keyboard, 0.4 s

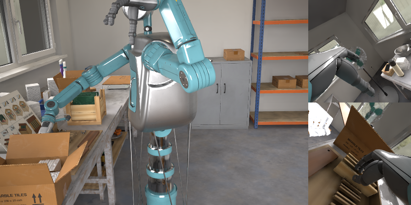R -528 589 1301, -2 97 -25, -7 -25 -97, 17, tips 15 31 124, 24 63 126, 6 63 126. L -90 35 833, -33 86 -40, 43 51 75, 96, tips 15 12 123, 21 -106 124, 4 -106 125. Base. Camera 666, -1 27 96, 100 3 0

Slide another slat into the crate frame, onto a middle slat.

R> d6 r1 s2
